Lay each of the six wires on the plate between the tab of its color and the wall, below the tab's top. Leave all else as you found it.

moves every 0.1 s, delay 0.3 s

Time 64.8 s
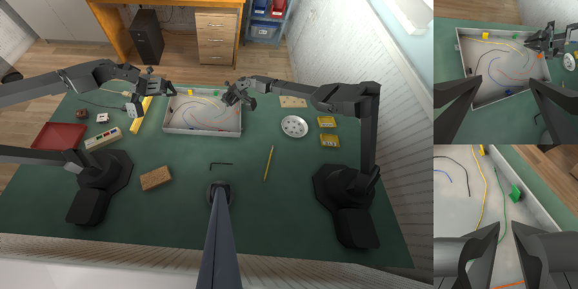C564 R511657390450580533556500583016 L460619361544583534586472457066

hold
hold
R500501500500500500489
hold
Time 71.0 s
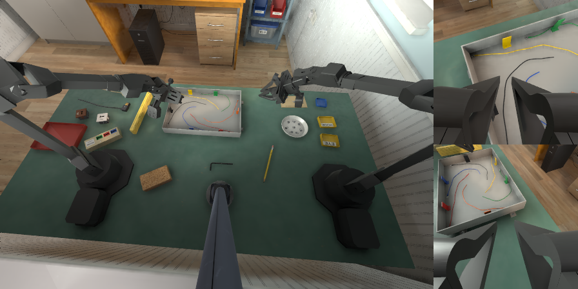C564 R555632376436569532544499590024 L459648384523586546583508444016

hold
L503505502
L503515501500499500500
L504524500500499500500
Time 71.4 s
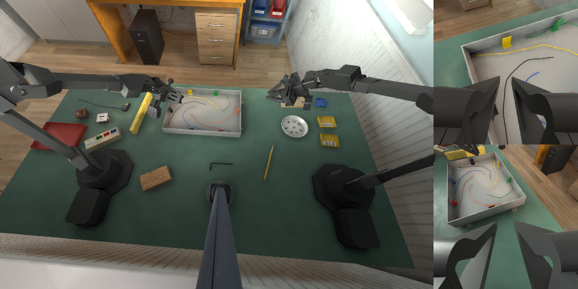C564 R559631373434568532544500590024 L459648384523586546583508444016

L503528498
L503525499500500500500
L501520500
L501513500
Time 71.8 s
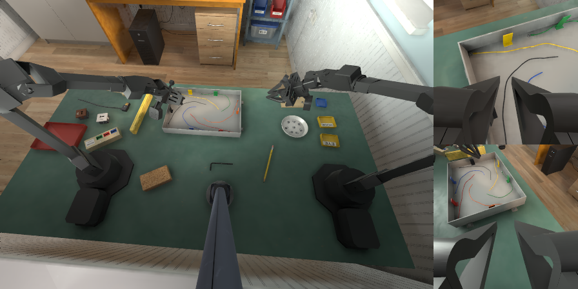C564 R559631373434568532544500590024 L460653385522586546584507446016

hold
hold
hold
hold
